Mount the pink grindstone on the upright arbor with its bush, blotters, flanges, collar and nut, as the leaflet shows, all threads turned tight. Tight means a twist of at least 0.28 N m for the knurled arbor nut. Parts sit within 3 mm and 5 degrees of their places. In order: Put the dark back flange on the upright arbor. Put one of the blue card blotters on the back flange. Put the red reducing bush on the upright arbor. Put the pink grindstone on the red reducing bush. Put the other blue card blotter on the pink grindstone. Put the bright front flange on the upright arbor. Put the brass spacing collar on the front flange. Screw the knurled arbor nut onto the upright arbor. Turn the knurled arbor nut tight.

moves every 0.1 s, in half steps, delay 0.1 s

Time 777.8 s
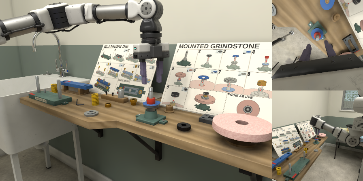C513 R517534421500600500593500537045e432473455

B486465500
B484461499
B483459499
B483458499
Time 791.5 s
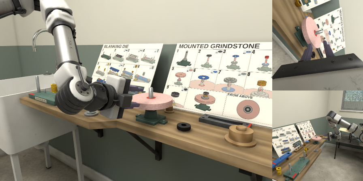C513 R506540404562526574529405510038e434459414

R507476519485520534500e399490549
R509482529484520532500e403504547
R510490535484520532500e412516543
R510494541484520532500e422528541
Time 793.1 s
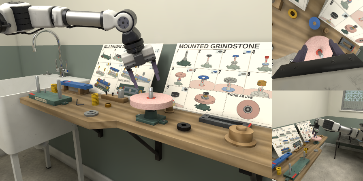C513 R515538438527595516596472501074e408476433

R525536568484520532500
R522552562487518528500
R520566552491514524500
R512568534496508515500
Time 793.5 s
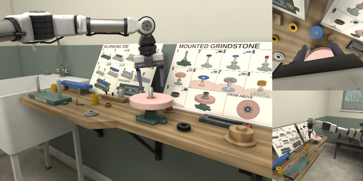C513 R520546451507600502599493490074e427485427

R504558518499504507500
R500534509
hold
hold
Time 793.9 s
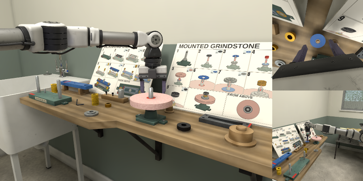C513 R521557455500600499599500486074e437493422

hold
R503512501
R503524501
R502530499
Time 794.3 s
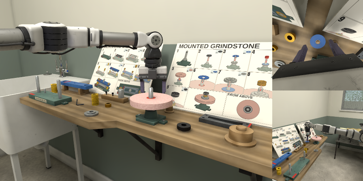C513 R521558456500600500599500486074e437493422

R502524499
R500512500
hold
hold
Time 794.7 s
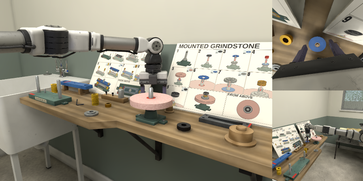C513 R522563455500600500599500486074e438495422

R500500500500500500481
hold
hold
hold
hold
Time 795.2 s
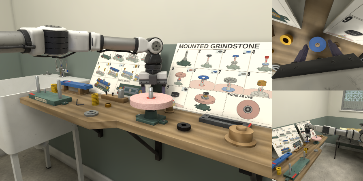C513 R522563455500600500599500486060e438495422

R500500500500500500495
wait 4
R500476500
R500452496
R498424486
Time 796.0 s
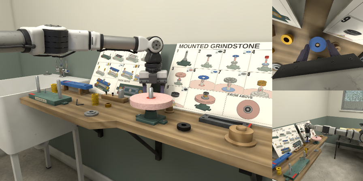C513 R522560456500600500599500486057e438495422

R495416469
R490416450
R488426433
R484436419
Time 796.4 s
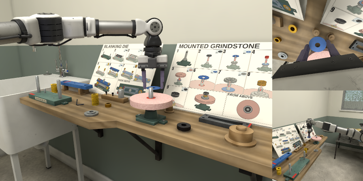C513 R520544448500600501599500486057e433486424

R486446412
R483464406
R484484408
R488504433
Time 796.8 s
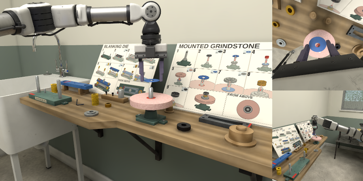C513 R517534431500600501599500486057e427477426

R493518461
R497518484
hold
R500500500
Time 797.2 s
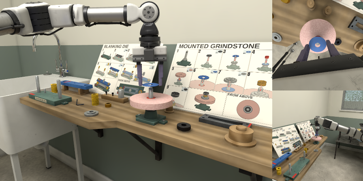C513 R516537423500600500599500486057e425477427

hold
hold
R502506499
R504512498
R504514498
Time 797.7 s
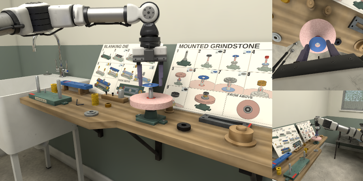C513 R516537423500600500599500486057e425477427

R503512501
R500510500
R500512500
R500526500
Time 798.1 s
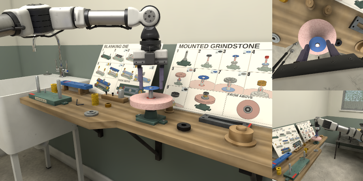C513 R516540423500600500599500486057e425478427

R500538500
R500540500
R501528502
R500514500
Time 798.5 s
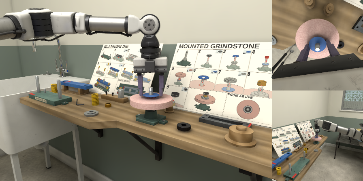C513 R516546423500600500599500486057e426481427

hold
hold
hold
R500500500500500500515
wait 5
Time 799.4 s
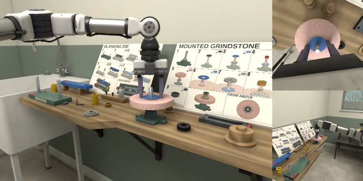C513 R516547423500600500599500486057e426482428

hold
hold
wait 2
R500472500
R496444502
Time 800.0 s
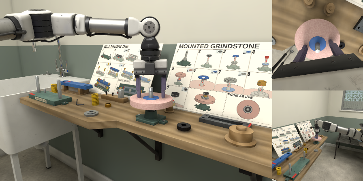C513 R516547423500600500599500486072e426482428

R475428507
R446438516
R415464526
R396490533
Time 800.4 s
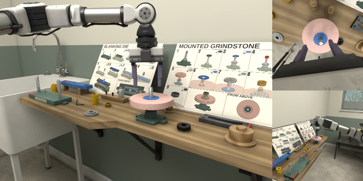C513 R512536425500600500599500486072e420476429

R388514534
R390528534
R395542531
R400552531501500502500
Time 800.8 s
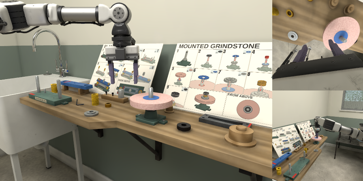C513 R490537431501600500599499486072e399474435

R402560530
R403562529
R410568529
R423570525
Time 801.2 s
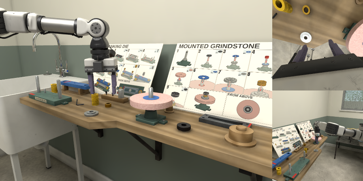C513 R473546436500600500599500486072e380478437

R450566516
R476554509
R493532503
hold
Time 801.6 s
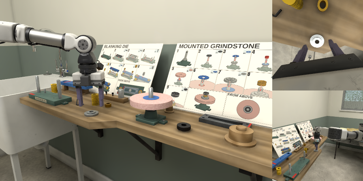C513 R459560440501600500599499486072e370484437

hold
hold
R502514499
R502526499
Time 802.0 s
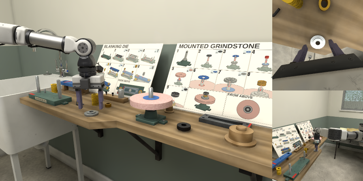C513 R459562440500600500599500486072e370485437

R502532499
R500524500
R500514500
hold
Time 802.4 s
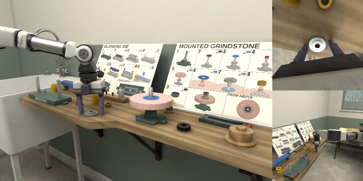C513 R459567440500600500599500486072e370488437

R500500500
R500500500500500500475
hold
hold
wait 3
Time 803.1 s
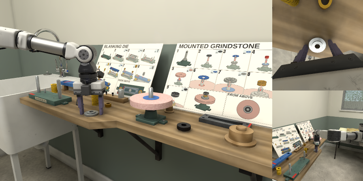C513 R459568440500600500599500486061e371488437

hold
hold
hold
R500500500500500500490
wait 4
R502476499
R505450497
R521424493
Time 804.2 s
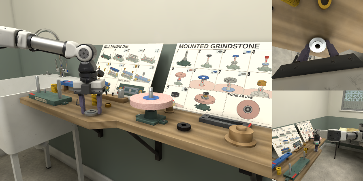C513 R459567440500600500599500486055e371487437

R542416485
R570424479
R587438473
R595448471
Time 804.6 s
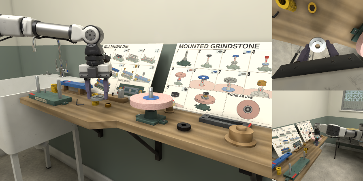C513 R469550437500600500599500486055e377480437

R597452471
R597454471
R597454471
R598454470
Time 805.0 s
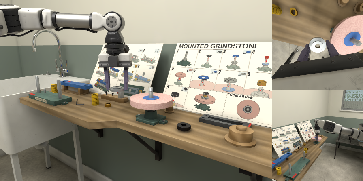C513 R489541432500600500599500486055e396476436

R598458470
R600470469499500498500
R595484471
R571504478
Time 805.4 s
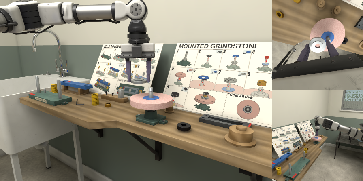C513 R509533426500600500599500486055e415475430

R541516488
R516514497
hold
hold
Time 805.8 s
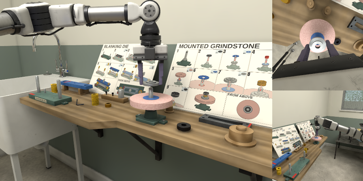C513 R516536423500600500599500486055e425477426

hold
R499510498
R499518498
R497524499
R498524501
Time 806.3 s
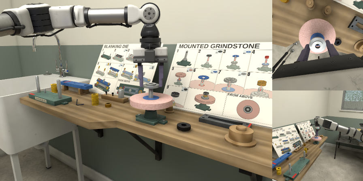C513 R516538423500600500599500486055e425478427

R500532500
R500540500
R500536500
R500524500
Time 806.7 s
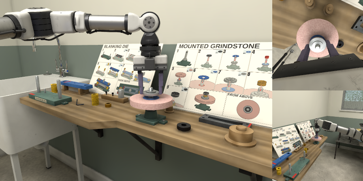C513 R516544423500600500599500486055e425481427

R500510500
hold
hold
R500486500
R500470500
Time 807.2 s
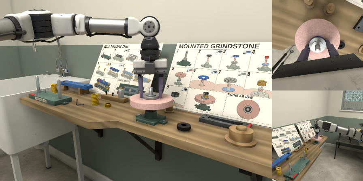C513 R516547423500600500599500486055e426482428

R500458500
R499458498
R500460500
R500464500
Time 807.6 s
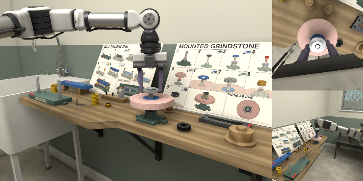C513 R516541423500600500599500486055e425479427

R500478500
hold
hold
R500508500
